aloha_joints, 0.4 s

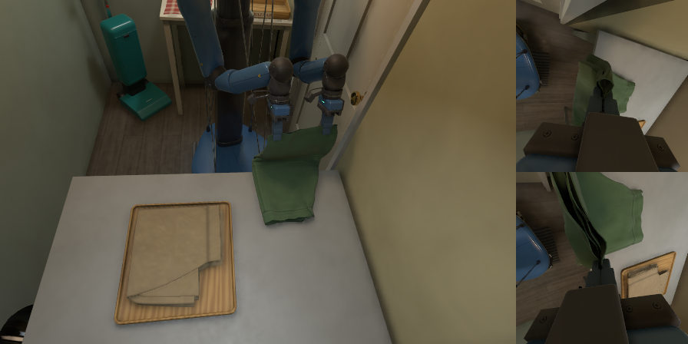R joints -33 12 118 -16 -112 -56, 486 -25 193, 38 -6 -92, 91 -16 38, 5. L joints -7 7 125 1 -109 88, 506 160 194, 38 -6 -92, 91 -15 39, 7. Torso joints 685. Base. Camera 1063 -387 937, -50 27 -82, 34 93 10
[-0.122, 0.127, 2.177, 0.016, -1.908, 1.539, 0.08, -0.568, 0.218, 2.052, -0.281, -1.957, -0.981, 0.05, 0.685, 0.000, 0.000, 0.000]

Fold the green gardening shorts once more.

[-0.130, 0.266, 1.950, 0.003, -1.928, 1.555, 0.08, -0.469, 0.320, 1.868, -0.177, -1.946, -1.034, 0.02, 0.685, 0.000, 0.000, 0.000]
